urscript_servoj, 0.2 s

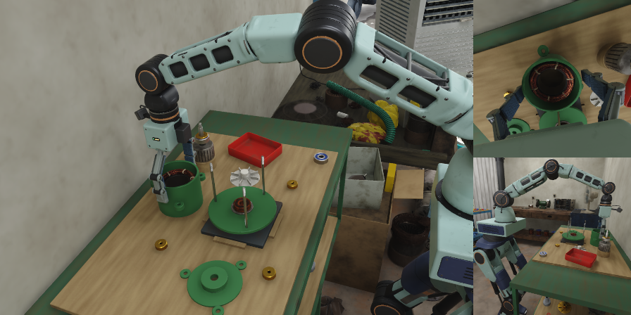R joints -17 54 -20 60 17 68 -1, 669 82 78, 0 0 -100, 0 -100 0, 129. Torso joints 375. Base. Camera 203 735 683, 35 -75 -57, -92 -37 -7
servoj([-0.2978, 0.9409, -0.3464, 1.0485, 0.3007, 1.1935, -0.0254])
rq_move(18)
set_torso([0.375])
set_base([0.000, 0.000, 0.0000])

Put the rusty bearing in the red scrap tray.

servoj([-0.2975, 0.9306, -0.3474, 1.0434, 0.2975, 1.2095, -0.0236])
set_base([0.000, 0.000, -0.0001])
